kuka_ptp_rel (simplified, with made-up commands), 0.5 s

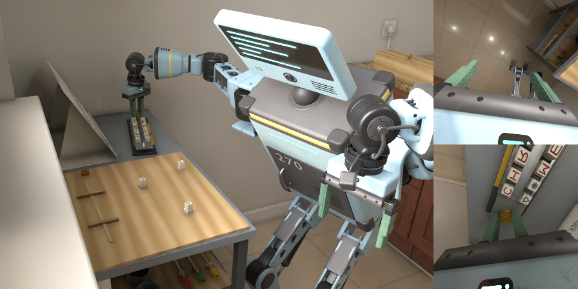R joints 114 118 -82 78 -85 89 41, 174 -784 44, 1 -1 -100, 99 15 1, 26. L joints 16 127 39 113 128 -90 41, 420 323 229, 0 0 -100, 0 -100 0, 110. Torso joints 288. Base. Camera 1056 626 697, -62 -66 -43, -74 68 3

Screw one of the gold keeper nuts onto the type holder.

R: PTP_REL {A1 -2.15, A2 0.03, A3 0.50, A4 -0.17, A5 1.33, A6 -0.83, A7 56.74}
R: GRIP(21.0)
L: PTP_REL {A1 -0.12, A2 -0.03, A3 -0.07, A4 0.11, A5 -0.09, A6 0.14, A7 0.03}
SET_torso({t1 1.2})
